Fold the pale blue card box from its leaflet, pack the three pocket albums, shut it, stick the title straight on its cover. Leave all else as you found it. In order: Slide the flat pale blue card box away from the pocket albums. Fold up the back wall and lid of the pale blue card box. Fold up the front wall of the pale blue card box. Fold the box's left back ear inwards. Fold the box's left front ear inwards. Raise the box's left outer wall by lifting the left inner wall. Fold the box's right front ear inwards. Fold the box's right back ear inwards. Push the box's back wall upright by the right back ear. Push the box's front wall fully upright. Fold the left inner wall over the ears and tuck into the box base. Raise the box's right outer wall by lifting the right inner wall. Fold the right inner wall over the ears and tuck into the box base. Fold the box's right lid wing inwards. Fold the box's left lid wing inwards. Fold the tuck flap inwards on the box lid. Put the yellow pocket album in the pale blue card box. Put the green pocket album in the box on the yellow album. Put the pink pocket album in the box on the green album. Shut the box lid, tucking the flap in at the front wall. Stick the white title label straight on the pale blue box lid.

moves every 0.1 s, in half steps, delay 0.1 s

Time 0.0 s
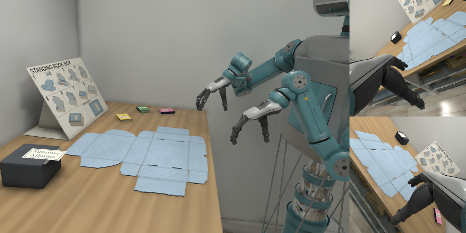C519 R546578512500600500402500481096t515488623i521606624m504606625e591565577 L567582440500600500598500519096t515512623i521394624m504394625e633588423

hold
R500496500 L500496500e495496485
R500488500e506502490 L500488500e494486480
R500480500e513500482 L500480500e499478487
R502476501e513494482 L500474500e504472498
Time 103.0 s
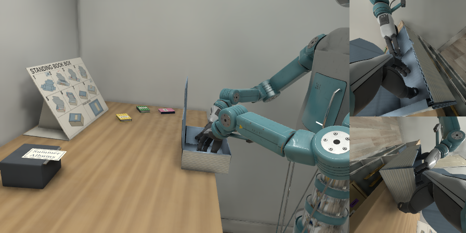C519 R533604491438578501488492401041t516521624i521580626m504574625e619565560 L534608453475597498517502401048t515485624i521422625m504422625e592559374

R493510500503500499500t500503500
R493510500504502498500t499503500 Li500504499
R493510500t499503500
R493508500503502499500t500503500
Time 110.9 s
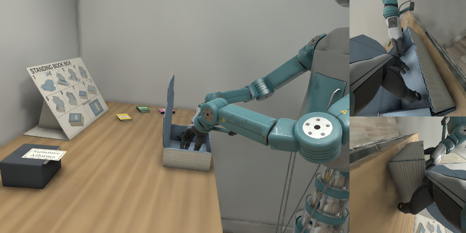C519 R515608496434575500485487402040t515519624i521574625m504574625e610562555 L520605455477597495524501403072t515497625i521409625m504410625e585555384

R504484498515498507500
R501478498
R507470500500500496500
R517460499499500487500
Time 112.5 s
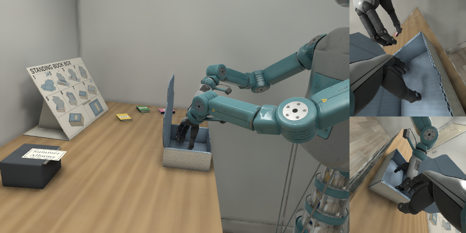C519 R525586501470595498460485410040t515519624i521574625m504574625e606555561 L517606473488599496533500406072t515497625i521409625m504410625e581551403

R494494520481524478500 L500524500
R494494520483526478500 Li500499501
R490496520483526478500 L500522496
R489494521482526479500 Lt501497500i501497501
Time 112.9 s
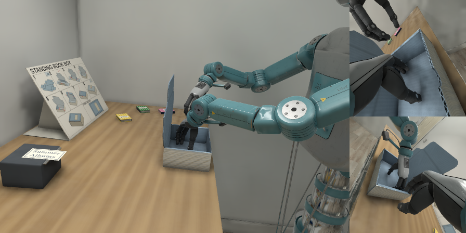C519 R525584505485598489441482421040t515519624i521574625m504574625e607554561 L517608474487599497534501406074t514499624i521411625m504410625e581551405

R491496522482524479500 Lt501496500
R491496522483524478500 Li501496500
R492496521482526477500 Lt501495500
R492496521482526479500 Li501496499
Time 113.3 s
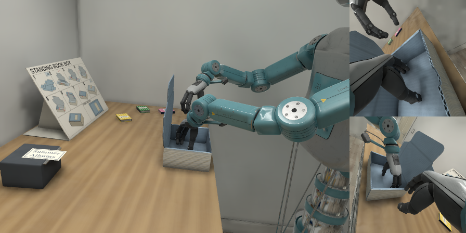C519 R524583509497597478425483436040t515519624i521574625m504574625e607554562 L517608474487599497533502406074t515499624i521411626m504410625e582551405

R491498522482526479500 Li501495499
R488496523482526479500 Lt501494500
R486496522482526479500
R484498521481526481500 Lt501494501i500495500
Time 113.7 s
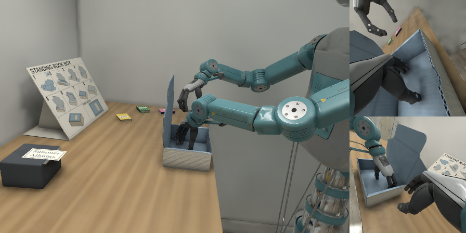C519 R523582513506593464412488454040t515519624i521574625m504574625e607554562 L517608474487599497533501406074t515499624i521410625m504410625e581551405

R483498520480528483500 Lt501494501
R480498520480528483500
R476500520481530486500 Lt501493501
R469500519481530488500
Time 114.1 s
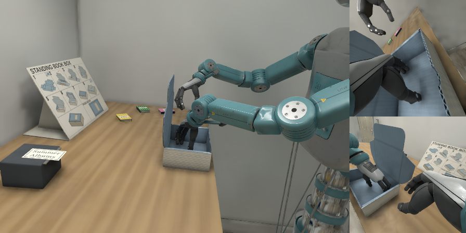C519 R520580516509586449404495474040t515519624i521574625m504574625e607554562 L517608473487599497533501406074t515499624i521410625m504410625e581551405

R464502515483532494500
R455502514482534498500 Lt501493501i501495500
R454504513484534499500
R452504512484532499500 Lt501492500
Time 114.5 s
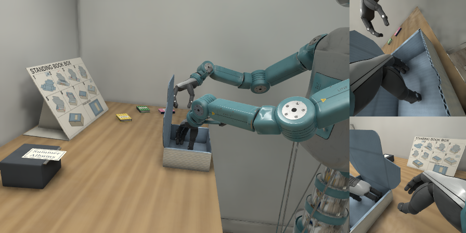C519 R512580519500578437400498497040t515519624i521574625m504574625e607555561 L517608473487599497533501406073t515498624i521410625m504410625e581551405

R441504508484530499500 Lt501492500i500494500
R427506499484526499500
R428508479487516501500
R440508457 Li500499500
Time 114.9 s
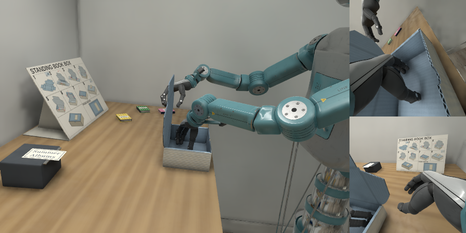C519 R500580520486569429402500519040t515519624i521574625m504574625e602556555 L517608474487599496533501406074t514497624i521405626m504410625e581551405

R462506443497502501500 Li501502500
R482504442 Li501503500
R494504461 Lt503494501i501505500
L503522495500500500500i501506500
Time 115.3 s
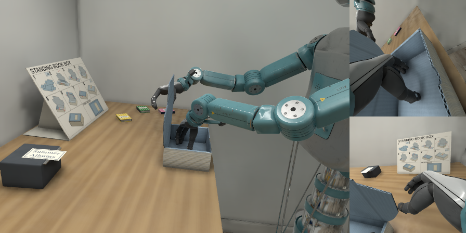C519 R491581510484567427402500522040t515519624i521574625m504574625e595554545 L517608474488599496534500406075t514496624i521403625m504410625e581551406

Lt503494501i501507501
Li500507501
Rt500500501 Lt504494501i500508501
Li500509501
R497502501
R494504501 L503522492i500509501
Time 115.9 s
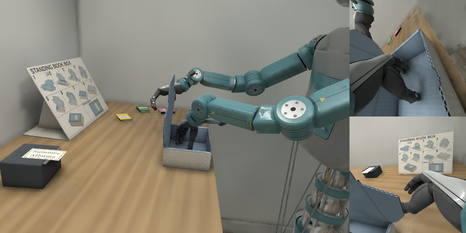C519 R491581508484567427402500522040t515519625i521574625m504574625e595554545 L517608474487599496534501406074t514497624i521406625m504410625e581551406

Lt505493501
R497502501 Li501509501
Li501509501
Lt504496501i500507501
R504502500 Lt502495500i500505500m500501500
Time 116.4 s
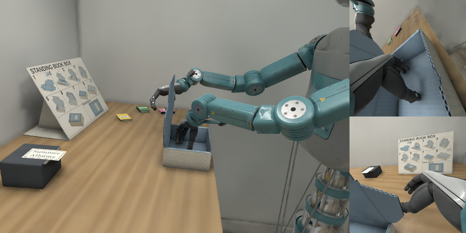C519 R491581508484567427402500522039t515520625i521574625m504574625e594554544 L517608474487599496533501406073t514497625i522408625m504410625e581551406

R522502499 Lt501490500i499507500m500503500
R537502497 Lt501484500i499510500m500505500
R543504496 Lt502486500m500503500
R542506493503500499500t500499499 Lt502490500i500505500m501500500
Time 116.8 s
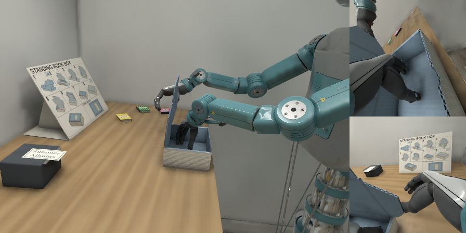C519 R497581507483567427403500522038t515521625i521574625m504574625e598557547 L517608474487599497533501406068t513495625i521411625m504413625e581551405

R541508488506498499500 Lt502495500i500502500m500498500
R539506482508498498500 Lt502498500i501500500
R535502475511500497500t499495500 Lt501501500i500499500m500498500
R527494468514500497500 Lt501502500m500498500
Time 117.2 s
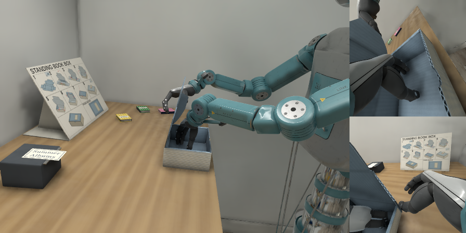C519 R506582504484571432403499522035t515524623i521574625m504574625e606562551 L517608474487599496533501406064t514492624i521413625m504412625e581551406

R516486460515500495500t500492501 Lt501502500i500498500
R503482457512500496500t501492501 Lt501503500
R492480457t502492501 Li501497500
R481482459 Lm500499500
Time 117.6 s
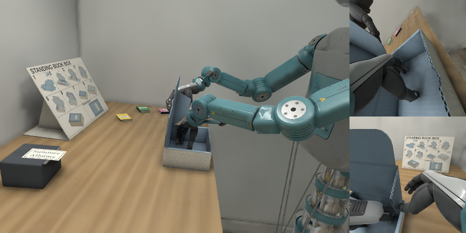C519 R508580498485577438403500523040t513519624i521574625m504574625e605562549 L517608474487599497533501406065t514492624i520414625m504411625e581551406

R471486463t503496501
R470490472 Lt501504500
R482496484t504500501
Rt505502500
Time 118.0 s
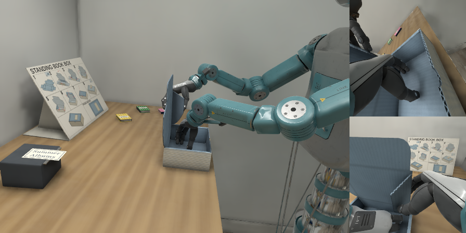C519 R503577491486577438402500522045t513514625i521574625m504574625e599560543 L517608474487599496534501406066t514492624i521413625m504410625e581551406

R498500499t505503500
Rt504504500
Rt504504500
R497502498t501505500i500497500m500496500
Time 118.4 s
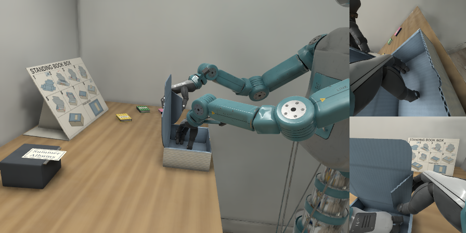C519 R503576491486577438402500522042t515517625i521574625m504574625e599560543 L517608474487599496534501406066t514492624i521413625m504410625e581551406

R494502494t500506500i500496500m500495500
R495502490m500495500
R497502489t500500499i500496500m500495500
R499502490i500496500m500495500
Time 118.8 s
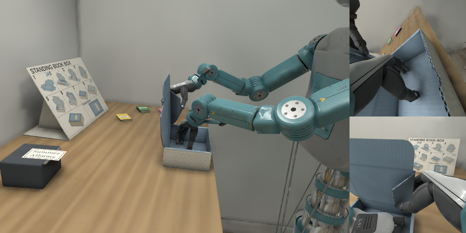C519 R503576490486577438402500522034t514521625i521570625m504569625e599560542 L517608474487599496534501406066t514492624i521413625m504410625e581551406

R499502490t501498500m500495500
R499504490i500496500m500498500
R499504490i500496501m500501500
R499504490i500496500
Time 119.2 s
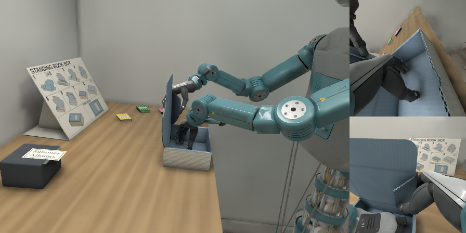C519 R503576488486577438403500522031t513519624i521566625m504565625e598560541 L517608474487599496534501406066t514492624i521414625m504410625e581551406

R499504490i500495500
R498502492t502505499i500497499m500498499
R498502492t504522496i499488496m500493498
R498502492t505536489i499480492m501488496
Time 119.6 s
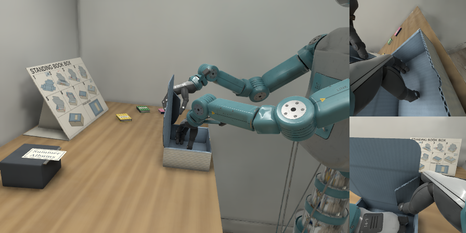C519 R503577486486577438403500522028t513521624i521562625m504566625e598560540 L517608474487599496534501406066t514492624i521414625m504410625e581551406

R498502492t505538485i499475489m501488495
R495502492t503526488i499480490
R493500493t503523489i499477489m500489496
R493502496t504523489i501476488
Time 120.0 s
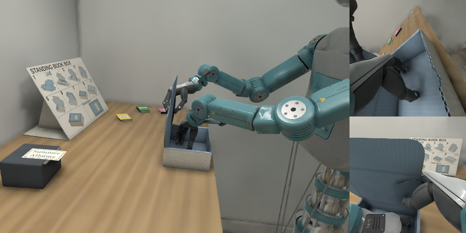C519 R503577485485577438403500523003t514539621i519555623m505558622e598561539 L517608474487599496534501406066t514492624i521414625m504410625e581551406

R494502494t504524489i500476488
Rt504526488i499476488m501489496
hold
hold
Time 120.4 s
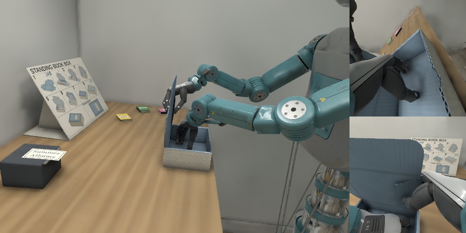C519 R503577485485577438403500523002t514537622i520553624m505556623e597560539 L517608474487599497534501406067t514493624i520414625m504410625e581551405

R497504498t502518493i500486493m500494497
R496504500t500503499i500498499m499499499
R498502506t500499500i499501500m499501500
R504502512t499499500i498502500m500502500
R505504522t500499500i499502500m500502500
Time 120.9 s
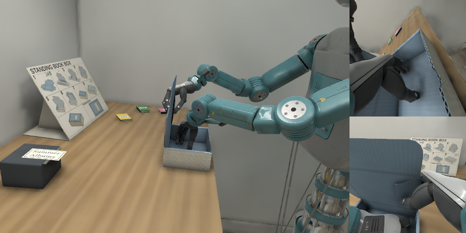C519 R503577485486577437402500522005t515535622i521554624m504557624e597560539 L517608474487599497534501406067t514493624i521414625m504410625e581551406

R506504528t500499499i500502499m500502499
R505502529t500493500i500509500m500508500
R503502528t501485501i500518500m500515500
R501500529t501477501i500526500m500522500e506494525
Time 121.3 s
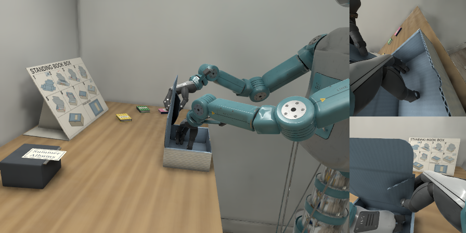C519 R504577490486577438403500522015t514531622i521560624m504562624e600561543 L517608474487599497534501406066t514493624i521413625m504410625e581551406

R498500525t502471500i500523500m500521500
R496500526t501476500i500517501m500518501
R496502528500498500500t500490501m500510501
R499502539t499500501
